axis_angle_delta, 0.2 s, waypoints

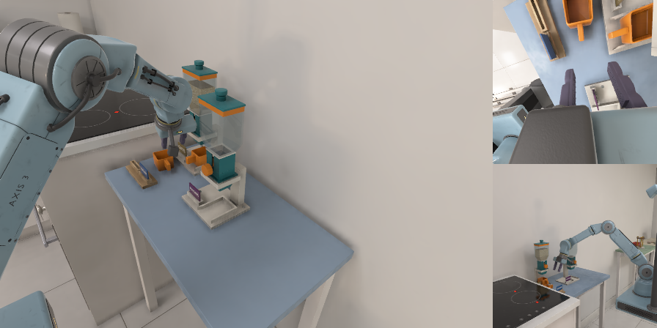R 568 367 147, 4 41 -91, 99 -12 0, 44. Base. Camera 260 -329 564, 56 62 -55, 76 -64 6

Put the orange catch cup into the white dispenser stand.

position: 0.4 1.8 -4.8; rotation: 0.94 -0.18 -0.30 6.6
base: 0.0 0.0 0.0
